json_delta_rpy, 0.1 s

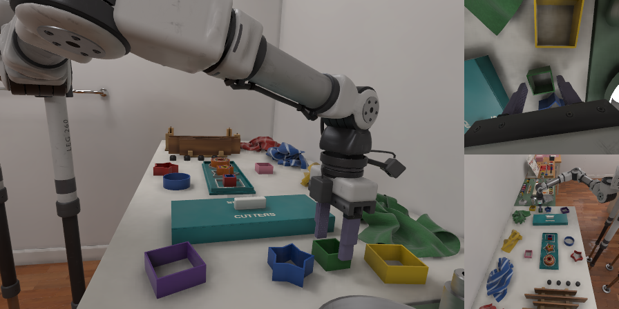R 806 17 40, 0 0 -100, 47 -88 0, 58. Base. Camera 727 -426 272, -22 95 -21, 97 23 4

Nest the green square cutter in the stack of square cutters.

{"arm": {"position": {"x": 0.1, "y": -0.1, "z": -3.9}}}
